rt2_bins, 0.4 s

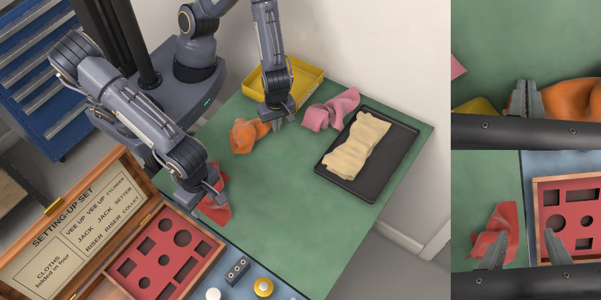R 488 -291 173, 0 0 -100, 0 -100 0, 50. L 435 109 14, 0 0 -100, -54 -84 0, 2. Camera 889 -548 1091, -41 38 -83, 78 62 -10

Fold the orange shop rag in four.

0 128 128 128 128 128 128 139 129 128 133 128 128 128 255
